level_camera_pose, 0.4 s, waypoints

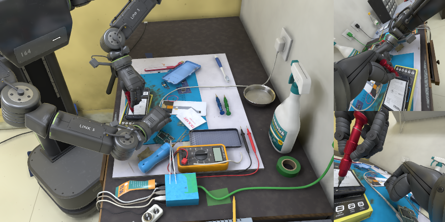R -51 669 675, 26 69 67, 64 -64 42, 0, tips 18 36 68, 15 37 103, 5 36 63, -8 34 55, -18 32 50. L -146 623 696, -6 100 -8, -66 2 75, 3, tips 14 -32 103, 20 -51 106, 5 -45 103, -9 -36 47, -19 -35 43. Camera 707, -3 69 72, 100 5 0
R487667419526569567564436542000t500500500i500500500m500500500r500500500l500500500 L464656424494600492434502575003t500500500i500500500m500500500r500500500l500500500

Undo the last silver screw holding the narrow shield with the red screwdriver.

R487667419526569567564435542000t500501500i500502500 L463656424502600491401503511000t503491497i498512496m500499500
